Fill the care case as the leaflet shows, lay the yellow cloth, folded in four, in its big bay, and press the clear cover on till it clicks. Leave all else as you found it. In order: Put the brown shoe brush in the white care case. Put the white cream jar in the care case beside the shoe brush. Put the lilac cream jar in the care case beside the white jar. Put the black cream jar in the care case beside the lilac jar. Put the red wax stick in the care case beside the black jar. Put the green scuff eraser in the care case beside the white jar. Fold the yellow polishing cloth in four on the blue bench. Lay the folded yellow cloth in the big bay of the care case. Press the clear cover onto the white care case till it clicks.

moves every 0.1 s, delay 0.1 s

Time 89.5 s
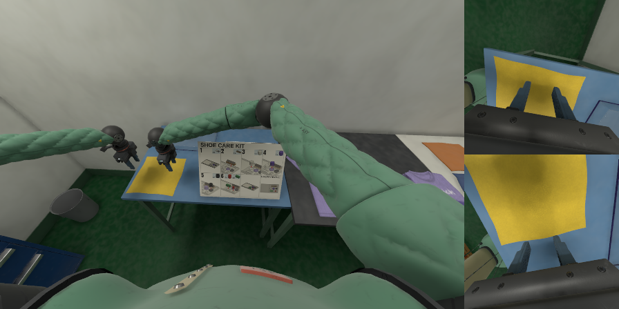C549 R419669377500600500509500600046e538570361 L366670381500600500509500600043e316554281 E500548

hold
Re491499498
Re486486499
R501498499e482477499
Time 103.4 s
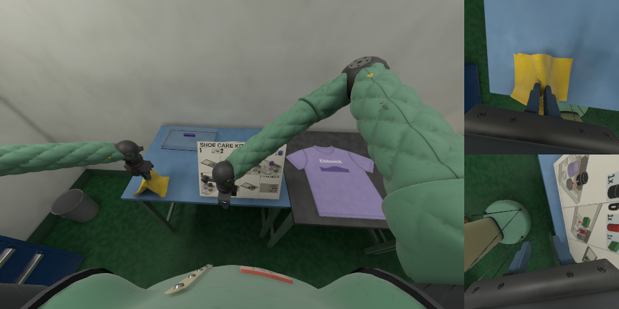C549 R494662323500600500510500600045e597543361 L390669360500600501599500489009e315553280 E500548

L501459499e496491491
L501460499e498491495
L503461502
L511465510
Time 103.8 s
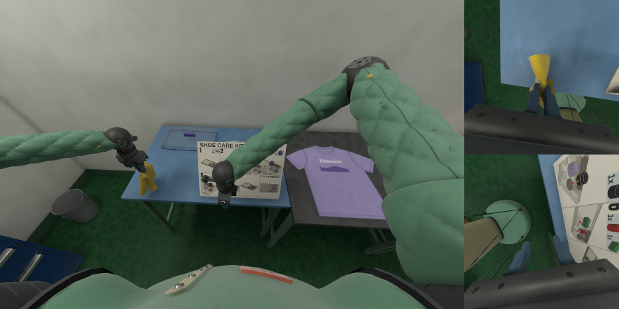C549 R494662323500600500510500600045e597544361 L391652360500600501599500489009e312549273 E500548

L520475518
L528486527500499500500
L533495532500499500500
L534498534e526495554
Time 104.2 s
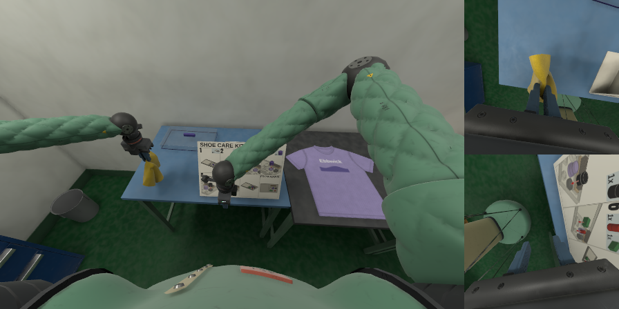C548 R494662324500600500510500600045e597544361 L400643370500600500599500490009e315546282 E500548

L534497534501499500500
L534497533501499500500
L534497531
L534497532
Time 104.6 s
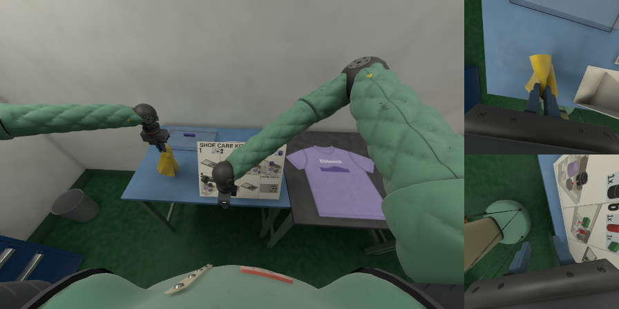C549 R494662323500600500510500600045e596544360 L414643385500600500600500491009e325544301 E500548

L535498534500499500500e534500545
L535498535e535500544
L535497534501499500500e535502540
L534496533501499500500
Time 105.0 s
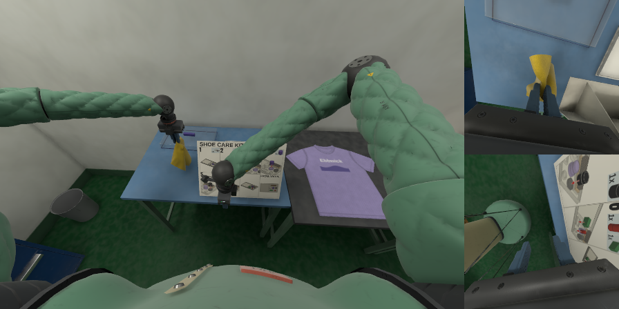C549 R494662323500600500510500600045e596544360 L429642400500600499600500492009e338544319 E500548

L534499533
L534497533501499500500
L535499531
L535502527501499500500
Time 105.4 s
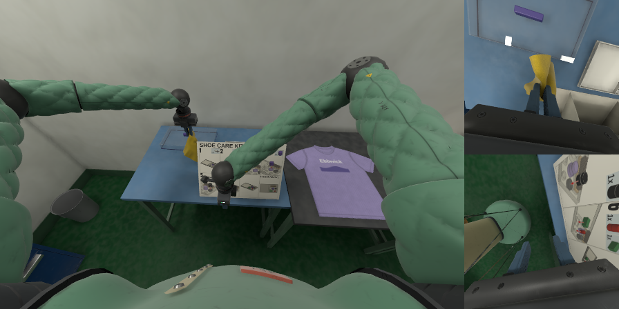C549 R494662323500600500510500600045e596544360 L444642415500600500600500493009e352544333 E500548

L533506521e537509527
L530511511
L529514503
L527516499
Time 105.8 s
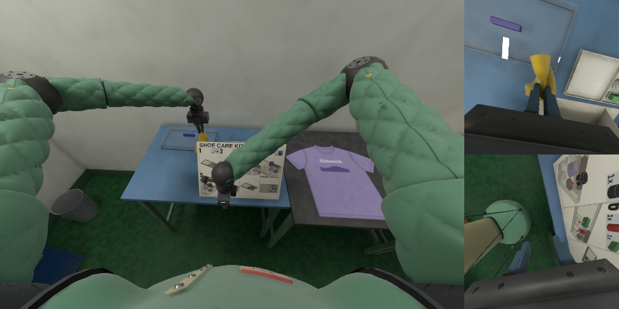C549 R493662322500600500510500600045e595544360 L457647422500600500600500494009e366547343 E500548

L528517498
L529516497
L530516497
L530516498e529514514
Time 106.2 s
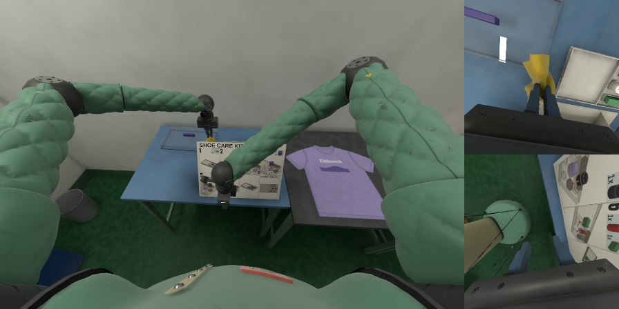C549 R493662322500600500510500600045e595544360 L469655422500600500600500494009e375552348 E500548

L531516497
L532516496
L531517497
L530515498
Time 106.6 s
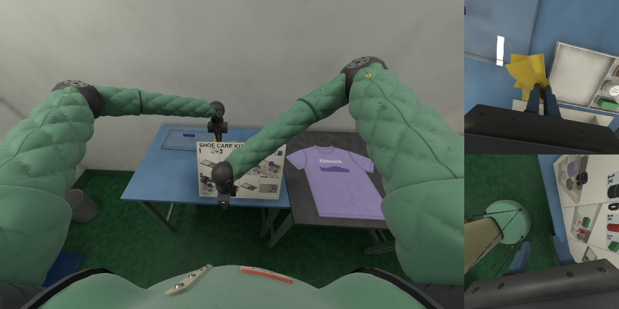C549 R493662322500600500510500600045e595544360 L482663421500600500600500494009e385556353 E500548

L530514497
L531514497
L530512497
L529511497e533514509
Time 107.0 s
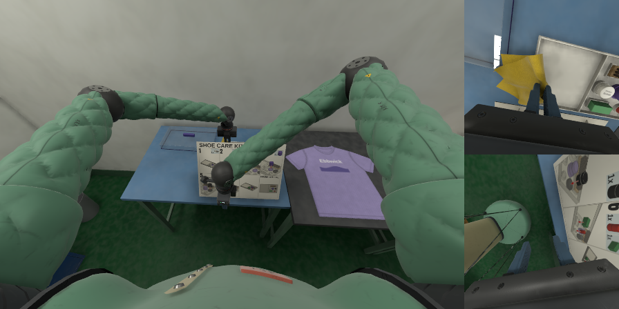C549 R493662322500600500510500600045e595544360 L496670420500600500600500494009e396562357 E500548

L529510497
L528510498
L527511497
L525511497
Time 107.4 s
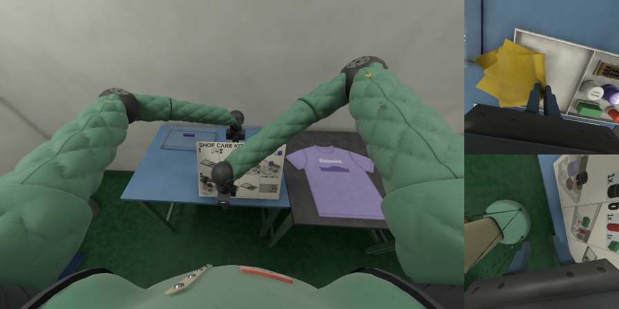C549 R493662322500600500510500600045e594544360 L508675419500600500600500494009e407565360 E500548

L522512497
L519512498
L518512498
L516511498
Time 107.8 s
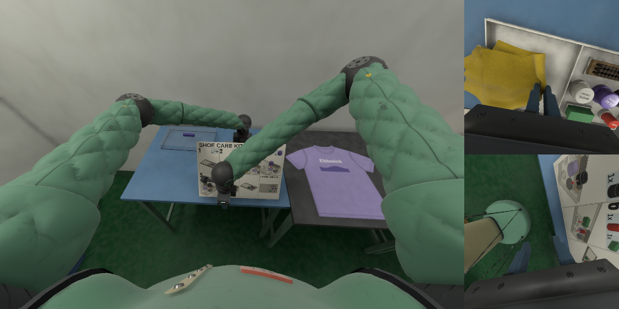C549 R493662322500600500510500600045e594544360 L517681419500600500600500494009e417570361 E500548

L514510497
L508505498
L502500499
hold
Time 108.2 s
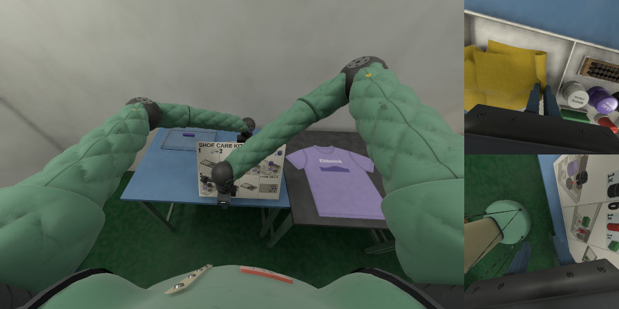C549 R493662322499600500510500600045e594544360 L522685418500600501600500494009e422574361 E500548

hold
hold
hold
L499499499
hold
L499498499
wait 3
L499499499500500500513
hold
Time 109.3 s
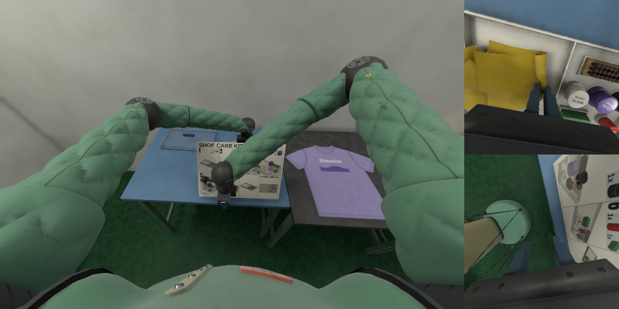C549 R493662322500600500510500600045e594544360 L522685419500600501600500494009e422574361 E500548

hold
L500498499
hold
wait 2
L499488499500500500503
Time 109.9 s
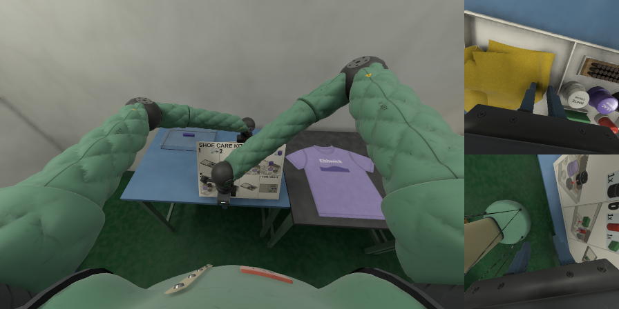C549 R493662322500600500510500600045e594544360 L522685419500600500600500494022e422574361 E500548

L497477499500500500504
L494473501500498500500
L491478502500494500503
L490485502500483500500e497496500
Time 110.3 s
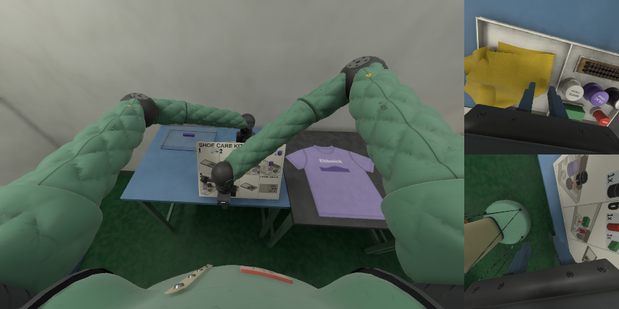C549 R493662322499600500510500600045e594544360 L520678419500600501600500495026e419570361 E500548

L489490504500473500503e499499500
L489495504500469500500e499504499
L488497504500469500503e499506499
L487498504500468500500
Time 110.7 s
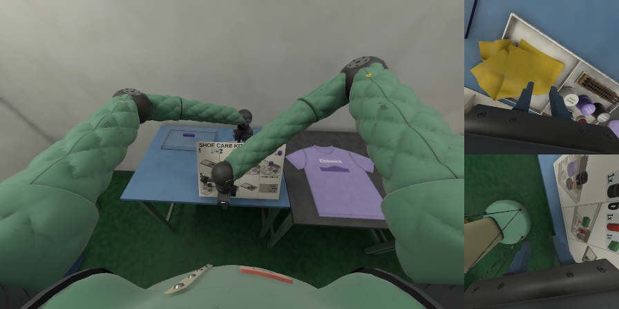C549 R493662322500600500510500600045e594544360 L516673421500600501595500530032e416567361 E500548

L487497504500468500500
L488497504500468500500
L488498504500468500505
L487498504500468500500
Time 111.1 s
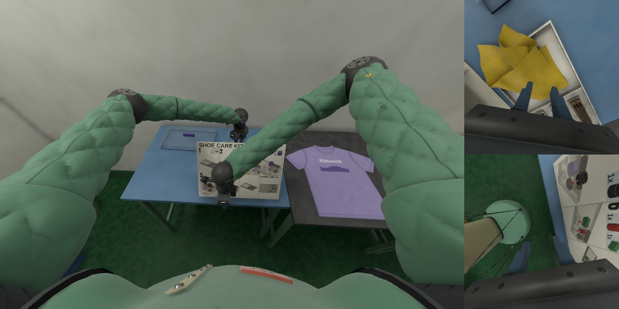C549 R493662322500600500510500600045e594544360 L511673423500600500571500571035e412566361 E500548

L487498504500469500503
L488498504500468500500e500505499
L488498504500468500503e500504499
L488498505500469500500e499505498
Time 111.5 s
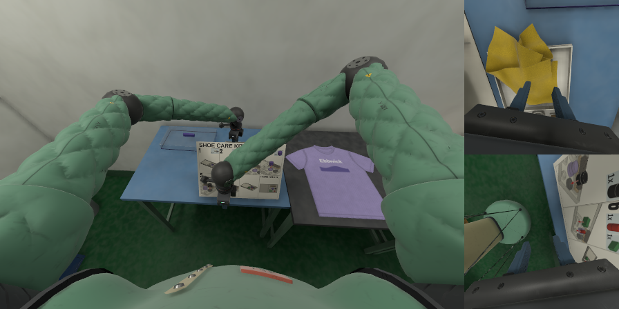C549 R493662322500600500510500600045e595544360 L505673425500600500529500596043e409567360 E500548

L489498504500472500500e501507499
L493498502500482500500e502507499
Le505507500
hold
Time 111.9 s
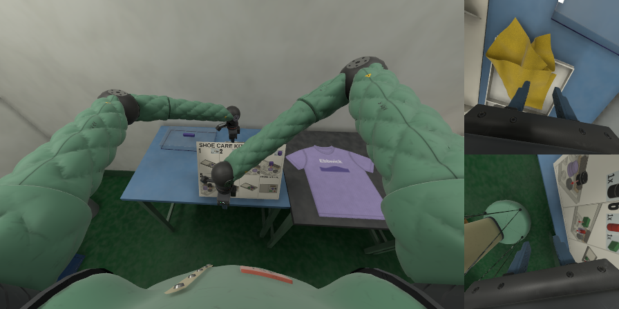C549 R493662322500600500510500600045e594544360 L501673428500600500490500599046e406566359 E500548

hold
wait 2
L501499498
hold
hold
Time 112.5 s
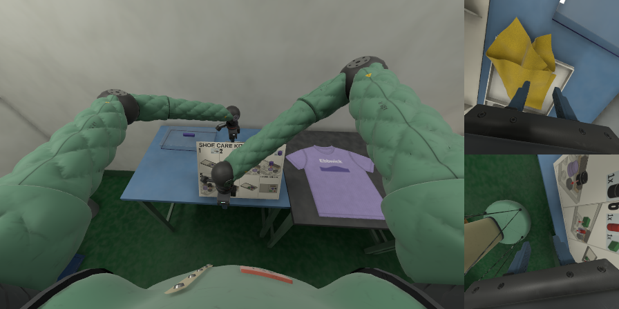C549 R493662322500600500510500600045e594544360 L501673427500600500490500599046e406566359 E500548

hold
L500504502491501499494
L499511504481503498488
L500515504477504498500
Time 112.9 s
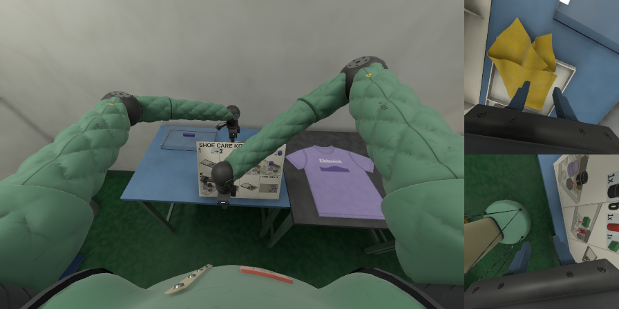C549 R493662323500600500510500600045e595544360 L501674428501600491491509599041e408568360 E500548

L500514503479503498500
L500512501487502499500
L499511500
L499509498
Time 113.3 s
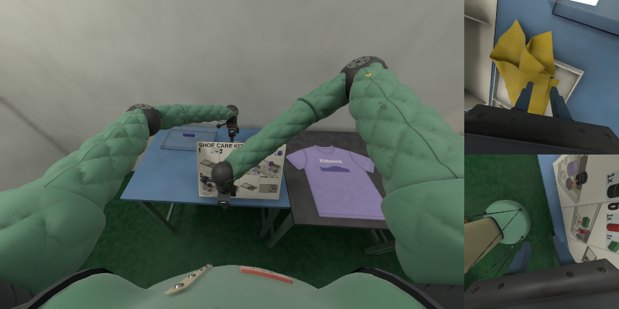C549 R493662322500600500510500600045e594543359 L501681429502594466495534594034e421579359 E500548

L499508497500500500493
L500505498
L500502498501500500493
L500501497
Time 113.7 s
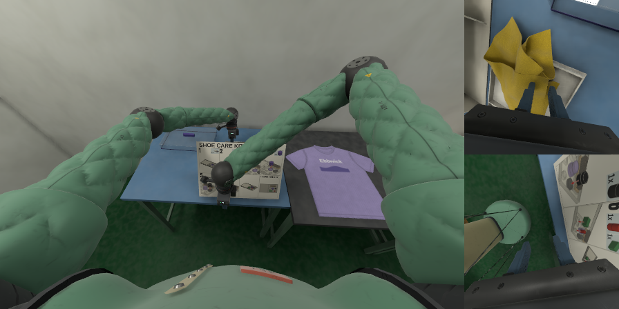C549 R493662322500600500510500600045e594544360 L501685429502594466495534594021e423582359 E500548

L500500497500500500491
L500500497
L500499497500500500496
L500500497
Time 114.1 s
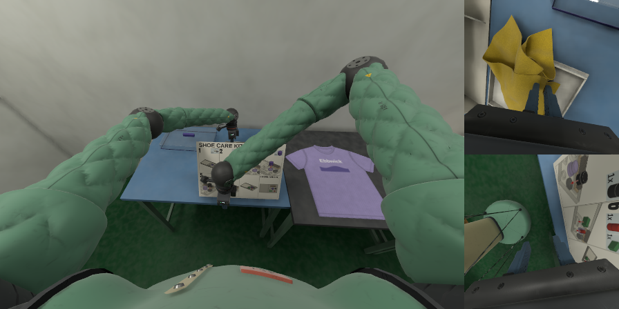C549 R493662322500600500510500600045e594544360 L501685428502594466495534594005e422582359 E500548

L500500497500500500495
L500500497
L500500497
hold
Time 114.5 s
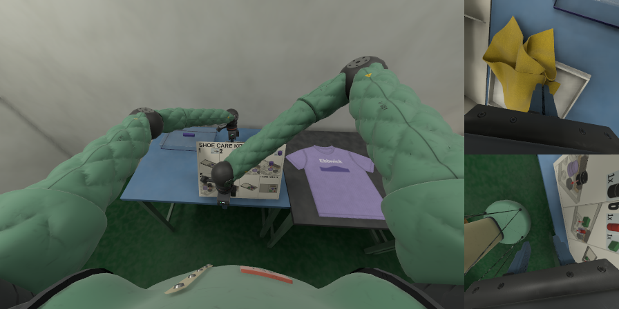C549 R493662322500600500510500600045e594544360 L501686428502594466495534594002e422583359 E500548

hold
hold
L499499498
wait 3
L498488497503500500500
